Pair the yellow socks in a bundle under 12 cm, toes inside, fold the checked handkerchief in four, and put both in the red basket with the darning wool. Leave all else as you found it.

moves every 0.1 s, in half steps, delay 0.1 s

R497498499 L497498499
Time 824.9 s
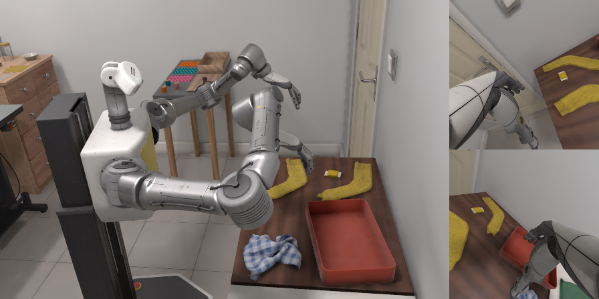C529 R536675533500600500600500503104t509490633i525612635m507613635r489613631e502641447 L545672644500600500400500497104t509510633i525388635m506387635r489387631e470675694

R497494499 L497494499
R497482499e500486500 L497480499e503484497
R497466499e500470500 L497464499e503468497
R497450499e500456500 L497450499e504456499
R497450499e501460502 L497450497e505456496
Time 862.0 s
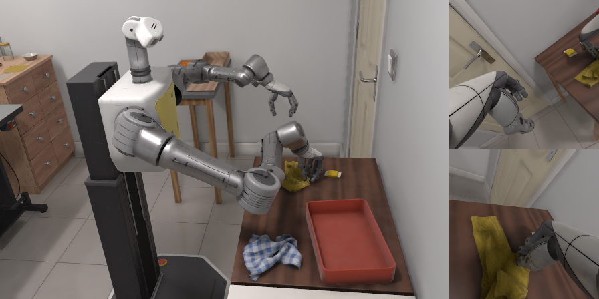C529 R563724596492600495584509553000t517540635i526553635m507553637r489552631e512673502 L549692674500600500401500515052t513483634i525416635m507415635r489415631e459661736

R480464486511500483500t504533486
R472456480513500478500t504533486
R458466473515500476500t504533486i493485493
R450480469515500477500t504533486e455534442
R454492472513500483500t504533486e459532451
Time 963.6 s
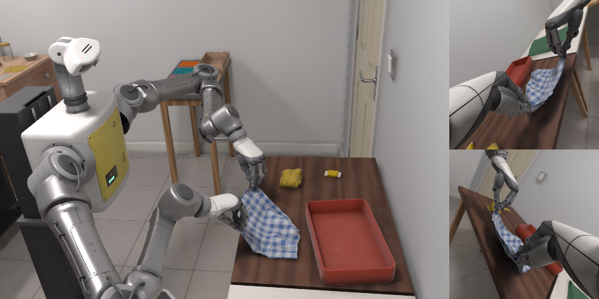C529 R495701504528595514584469544000t518546635i526555636m506553636r489552632e434675401 L510698554507599492435511575000t518453635i523444636m506448636r489449632e470645664

R509466497493500515500t502522491e566300500 L496472499506500506500t502479491
R509466495493500515500t502522491e546340511 L496470501506500504500t502479491
R508456497490500520500t502522491e532358518 L492462503509498507500t502479491
R509432501484500531500t502522491e531344533 L486440503513498512500t502479491
R506412504478498540500t502522491e526326554 L479422506519498518500t502479491
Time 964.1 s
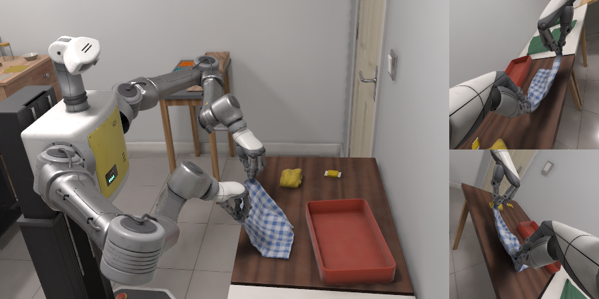C529 R497692503513599506588486546000t518546635i526555636m506553636r489552632e449632401 L509690554501600498434502575000t518452635i523444636m506448636r489449632e473636662

R493404511476498545500t502522491e519330565 L470412511525498523500t502479491e517400470
R476410517476498545500t502522491e513354572 L460418512528496524500t502479492e517406464
R463420520479498542500t502522491e509382571 L454426513530496525500t502479492
R458438519481498535500t502522491e507414561 L455440512528498524500t502479491
R467458514485498524500t502522491e507450544 L465456509519500518500t502479491
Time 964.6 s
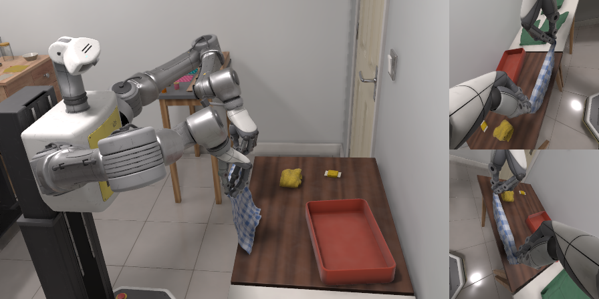C529 R491671505477596487584527546000t518546635i526555636m506553636r489552632e453594416 L499671558482596520434473570000t518452635i523443636m506448636r489449632e476614655

R478476510491498516500t502522491 L479474506513500512500t502479491
R489488504t502522491 L490488502t502479491
Rt502522491 L496496499t502479491
Rt502522491 Lt502479491
Rt502521491 Lt502479491
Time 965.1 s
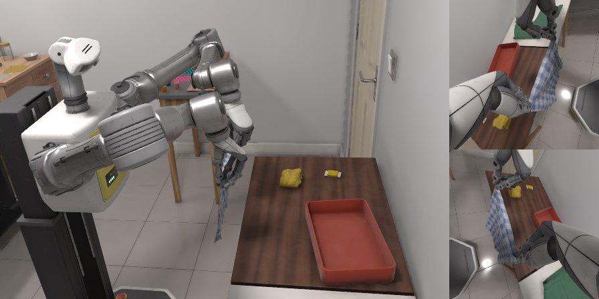C529 R487666507468593482581537546000t518546635i526555636m506553636r489552632e454586422 L495666560475593527437463568000t518452635i523443636m506449635r489449632e477608652

Rt502521491 Lt502479491
Rt502521491 Lt502479491
Rt502521491 Lt502479491
Rt502521491 Lt502479491
Rt502521491 Lt502479491
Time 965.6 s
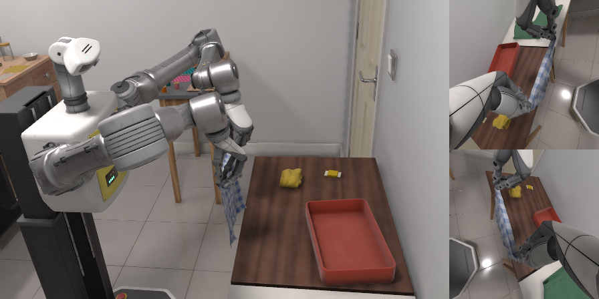C529 R487666507468593482581537546000t518546635i526555636m506553636r489552632e454586422 L495666560475593527437463568000t518452635i523443636m506449635r489449632e477608652

Rt502521491 Lt502479491
Rt502521491 Lt502479491
Rt502521491 Lt502479491
Rt502522491 Lt502479491
Rt502522491 Lt502479491
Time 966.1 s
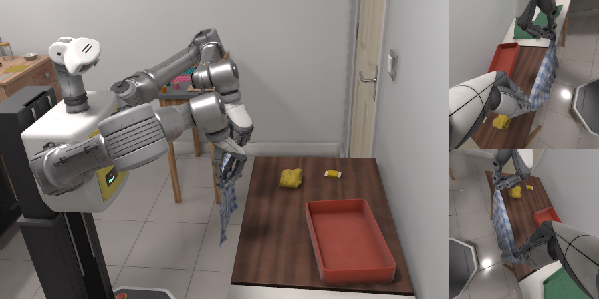C529 R487666507468593482581537546000t518546635i526555636m506553636r489552632e454586422 L495666560475593527437463568000t518452635i523443636m506449635r489449632e477608652

Rt502521491 Lt502479491
Rt502521491 Lt502479491
Rt502522491 Lt502479491
Rt502522491 Lt502479491
Rt502521491 Lt502479491
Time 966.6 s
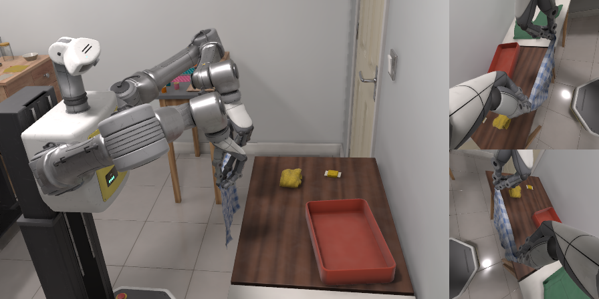C529 R487666507468593482581537546000t518546635i526555636m506553636r489552632e454586422 L495666560475593527437463568000t518452635i523443636m506449635r489449632e478608652

Rt502521491 Lt502479491
Rt502522491 Lt502479491
Rt502522491 Lt502479491
Rt502521491 Lt502479491
Rt502521491 Lt502479491
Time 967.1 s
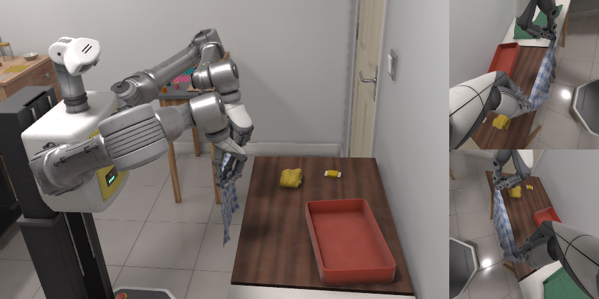C529 R487666507468593482581537546000t518546635i526555636m506553636r489552632e454586422 L495666560475593527437463568000t518452635i523443636m506449635r489449632e477608652

Rt502522491 Lt502479491
Rt502522491 Lt502479491
Rt502521491 Lt502479491
Rt502521491 Lt502479491
Rt502522491 Lt502479491
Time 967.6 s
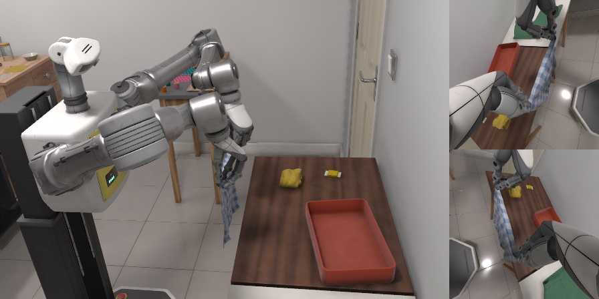C529 R487666507468593482581537546000t518546635i526555636m506553636r489552632e454586422 L495666560475593527437463568000t518452635i523443636m506449635r489449632e477608652

Rt502522491 Lt502479491
Rt502521491 Lt502479491
Rt502521491 Lt502479491
Rt502522491 Lt502479491
Rt502522491 Lt502479491
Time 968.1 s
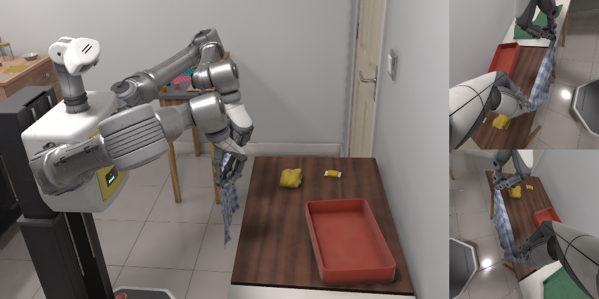C529 R487666507468593482581537546000t518546635i526555636m506553636r489552632e454586422 L495666560475593527437463568000t518452635i523443636m506449635r489449632e477608652

Rt502521491 Lt502479491
R497502499t502521491 L497500499t502479491
R497516499t502522491 L497516499t502479491
R497536499t502522491 L497536499t502479491
R497568499t502521491 L500568500t502479491
R500596500t502521491 L500594500t502479491
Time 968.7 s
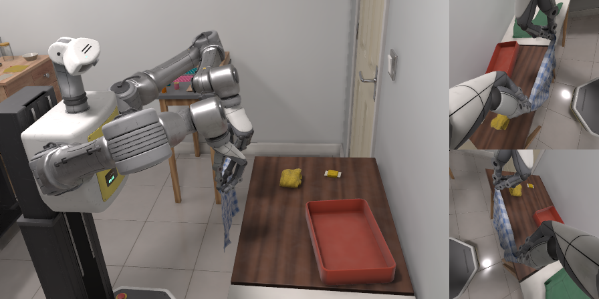C529 R487671507468593482581537546000t518546635i526555636m506553636r489552632e455588422 L495671560475593527437463568000t518452635i523443636m506449635r489449632e478610652

R500612500t502522491 L500610500t502479491
R504614499t502522491e539578503 L501612497t502479491
R523604494504500494500t502521491e529578498 L522604496494500496500t502479491
R549590489506500487500t502521491 L549590493490500491500t502479491
R576570485508500482500t502522491 L575572490486498486500t502479491e504558501
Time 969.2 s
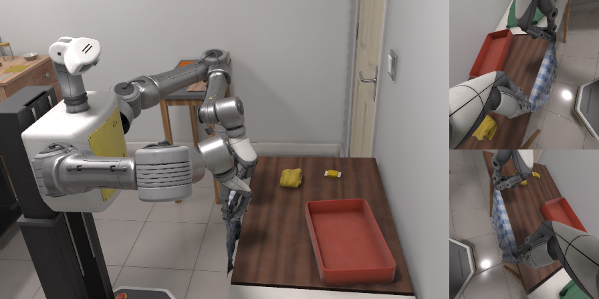C529 R491698506469594483581535546000t518546635i526555636m506553636r489552632e464606423 L499698559475594525436465569000t518452635i523443636m506449635r489449632e482627651

R591550482510500481500t502522491 L593550487486500484500t502479491
R599534479510500481500t502522491 L600532487486500484500t502479491
R599524479509502484500t502522491 L600522487489500487500t502479491
R598510482507502489500t502522491 L597512486490500491500t502479491
R596502484505500492500t502522491e516510522 L597502486493500492500t502479491
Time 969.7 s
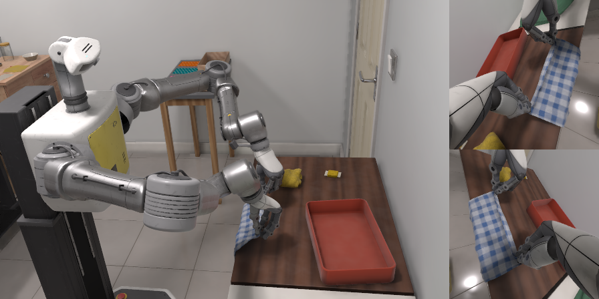C529 R515710503481598490585521548000t518546635i526555636m506553636r489552632e466620420 L523710556485598516433478571000t518452635i523443636m506449635r489449632e484638649

R596498484504500492500t502522491e518502525 L597498486495500493500t502479491
R594496483502500493500t502522491e518504527 L596496484495498493500t502479491
R594496483502500493500t502522491e523508534 L595494485495498493500t502479491
R592494484504500492500t502522491e523512534 L593494486495500493500t502479491
R574494488t502522491e520510531 L574492488t502479491
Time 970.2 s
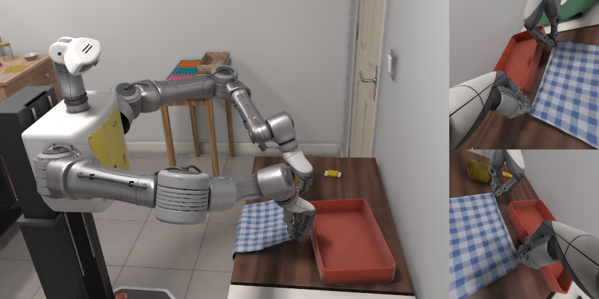C529 R539710499485599492586517549000t518546635i526555636m506553636r489552632e471622426 L547710552489599511432484572000t518452635i523443636m506449635r489449632e490640640

R552494492t502522491 L552494492t502479491
R526494495501500496500t502522491 L526492495499500496500t502479491
Rt502522491 L508494497t502479491
Rt502522491 Lt502479491
Rt502522491 Lt502480491
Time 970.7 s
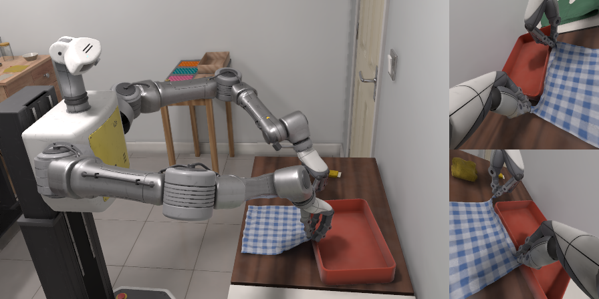C529 R549710497488599493586514549000t518546635i526555636m506553636r489552632e473623431 L557710550491599510432486572000t518451634i523443636m506451634r489449632e493641634

Rt502522491 Lt502480492
R500498500t502522491 Lt502480492
Rt502522491 Lt500503500i502503499m500494502r500496500
Rt502522491
Rt502522491 Li501503499
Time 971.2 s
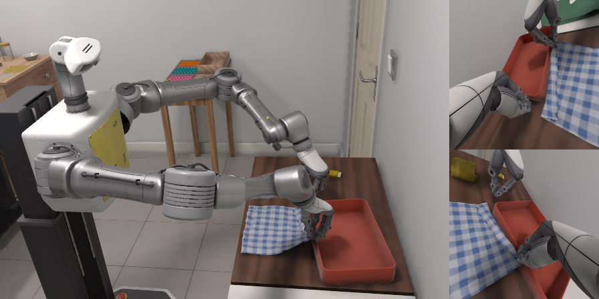C529 R549710497488599493586514549000t518546635i526555636m506553636r489552632e473623431 L557710550491599510432486572000t518452634i525442637m506450634r489447632e493641634

Rt502522491 Lt500497499i499505498m500497501
Rt502522491
Rt502522491 Lt500498500i499504499m501496502
Rt502522491 Lt500499500m500496502
Rt502522491 Lt500501500i499504499m500496502
Rt502522491 Li499503499m500496502
Rt502522491
Rt502522491
Rt502522491 Lt500499499
Rt502522491 Li499503498
Rt502522491 Li499504498m500496501
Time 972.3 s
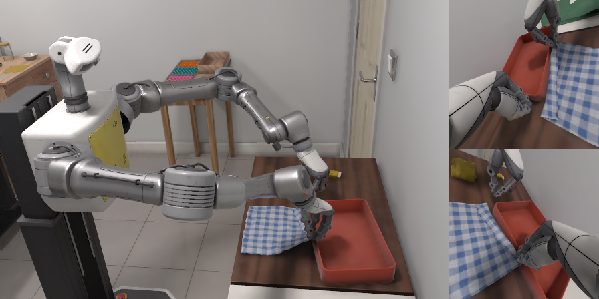C529 R549710497488599493586514549000t518546635i526555636m506553636r489552632e473623431 L557710550491599510432486572000t518453634i526443637m506449634r489445632e493641634

Rt502522491 Lt500498499
Rt502522491
R489500500t502522491 Lm500498501
R479502501501498497500t502522491
R462508501504494494500t502522491
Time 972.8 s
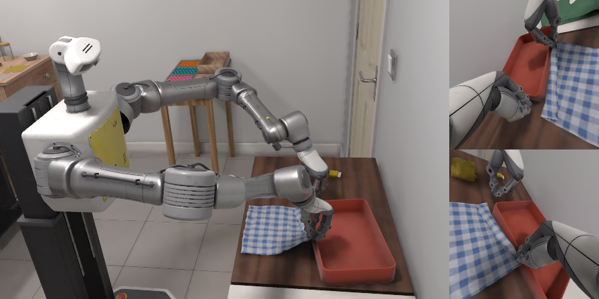C529 R549710497488599493586514549000t518546635i526555636m506553636r489552632e473623430 L557710550491599510432486572000t518453633i526443636m506446635r489445632e493641634

R448512502505490492500t502522491 Lm500501500
R446520503504492492500t502522491
R456524503502494495500t502522491
R467532503t502522491
R477534502502498499500t502522491
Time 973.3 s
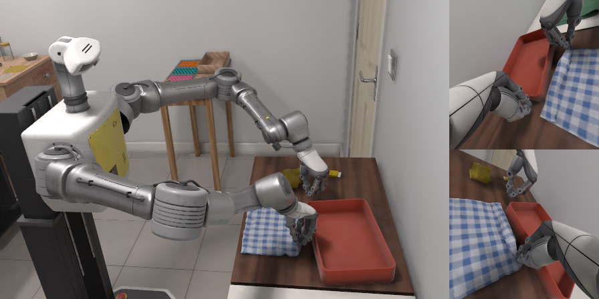C529 R538714498494600495584507554000t518546635i526555636m506553636r489552632e468628422 L557710550491599510432486572000t518454633i525443636m506446635r489445632e493641634

R484532502t502522491
R485526501t502522491e503518501
R489518500t502517493i497489496m501496497r500502500 L490498502t500501500i499500500m501497501r500497500
Rt499502497i499502499m501507499r500509500 L476500504t498512500i501489501m501487501r500487501
R496500499t498486499i500515500m501516500r500523502 L462500505497498499500t496523501i502477502m500480502r500482500
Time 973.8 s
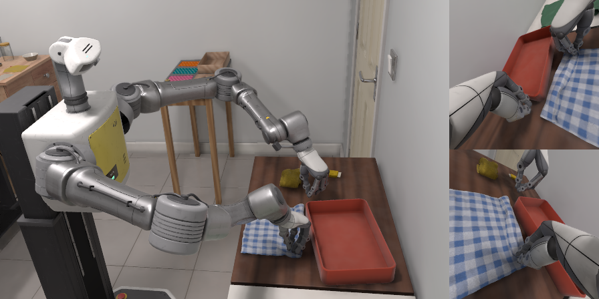C529 R535721499495600496583507555000t518546635i526555636m506553636r489552632e468634420 L557710550491599510432486572000t518454634i525443636m506446635r489444632e493641635

Rt497482500i500518500m500515500r500517501 L450502508t496524500i500478500m500479500r500480500
R495498498t497482500i499519499m500515500r500509499 L446502509m500485500r500488499e483502530
R495498498t499491500i499509499m500508500r500504498 L446502509499500498500m500492499r500492499e484498527
R495498498t500498500 L446502509t500502500
R495498498 L443502508498498501500
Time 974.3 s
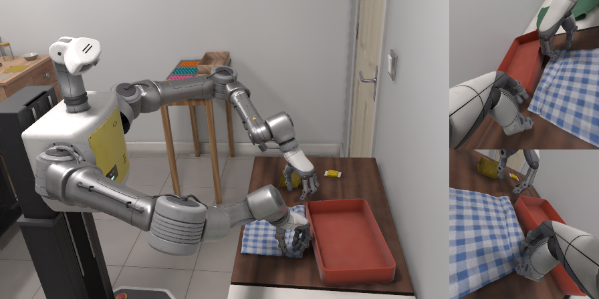C529 R534722498495600496583507555031t515527634i525575636m507573635r489571631e467634420 L545710552492599509431488572044t514480634i525419636m506420636r489421631e488641642

R495498498i500499500 L443502508498498501500t500499500i500500499
R495498498 L446502509
R495498498 L446502509499500498500
R495498498t500499500i500501500r500501500 L445502507
R492488495501502497500t499496500i500504500m500504500r500504500 L443502508497500499500
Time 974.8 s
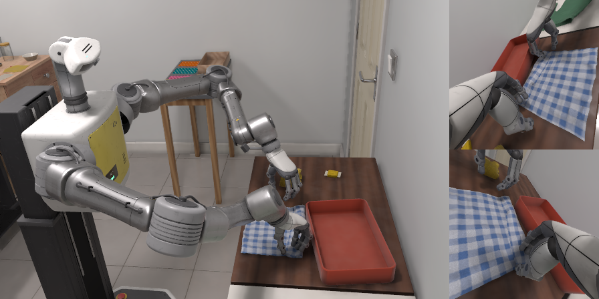C529 R533722498495600496583507555030t515528634i525574635m507574635r489574631e467634419 L532711555493599507430490571044t514479634i525419635m506419635r489419631e483643650

R487476492503502497500t499493500i500507500m500507500r500507500 L446502509
R467462491504504494500 L446502509498498501500
R442452491504508494500 L445502507500498500500
R416462498503508497500 L443502508499498498500e483502519
R403482508501508502500 L443502508e483502519
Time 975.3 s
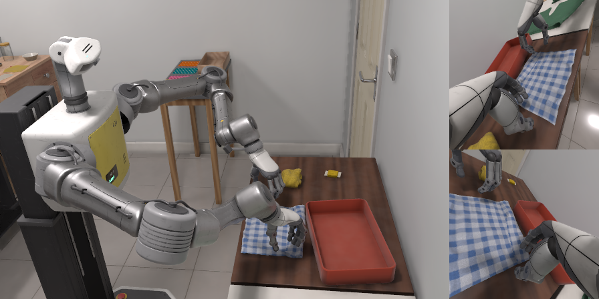C529 R527715496498600499585502552043t514521634i525581635m507581635r489581631e461633413 L518712557494600506430492571044t514479634i525419635m506419635r489419631e478645656

R397496516498506505500 L450502508
R396502519496506508500e490506491 L460502506498500501500
R414502514496506506500 L472502504
R437502508498504505500
R463502505
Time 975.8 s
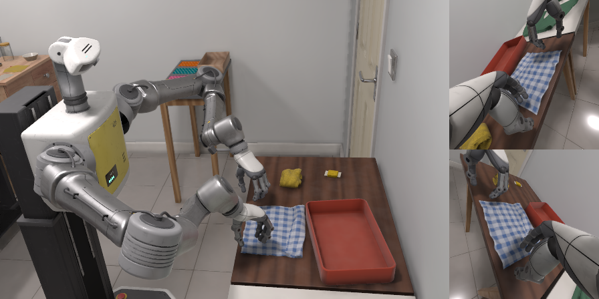C529 R503712499496600498589505546044t514521634i525581635m507581635r489581631e456635407 L507713558495600504429494570044t514479634i525419635m506419635r489419631e473647660

R485500501499500503500
hold
R498498501 L498498501
hold
hold
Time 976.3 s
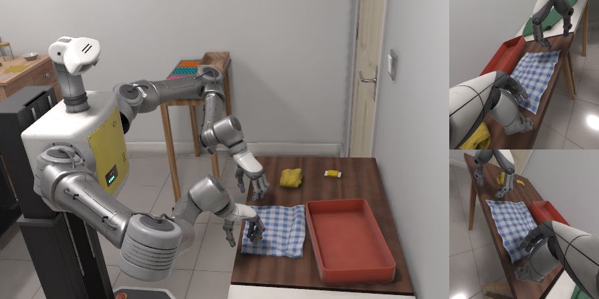C529 R498713500494600497589507546044t514521634i525581635m507581635r489581631e456636407 L507713559495600505429493570044t514479634i525419635m506419635r489419631e473647661

R498510501 L497510499
R498522501 L499522498
R498532501 L499530498
R498534501 L499532496
R498536501 L497536497
